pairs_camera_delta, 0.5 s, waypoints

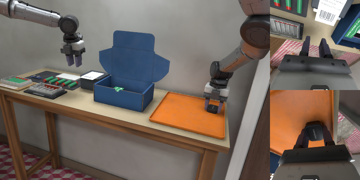R 346 78 898, -6 93 37, 88 23 -42, 44. L -280 -126 939, -1 88 48, 96 15 -25, 30. Base. Camera 1228, 5 -93 -37

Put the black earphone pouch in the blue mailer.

R: position x=-39 y=-49 z=-20 rotation rx=+0.2 ry=-0.6 rz=-0.5 grip=-4 | L: position x=+0 y=+0 z=+0 | base forward=+0 left=+0 turn_left=+0.0
